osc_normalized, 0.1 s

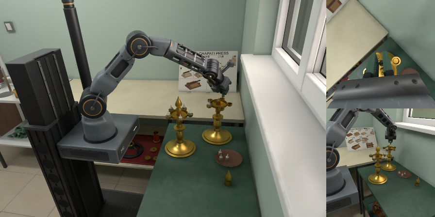R 612 309 270, 36 54 -76, 83 -55 0, 14. Base. Camera 579 -804 757, -22 85 -47, 97 22 -6

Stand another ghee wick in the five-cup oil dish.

[-0.006, 0.040, -0.025, 0.004, 0.003, 0.013, 0.78, 0.000, 0.000, 0.000]
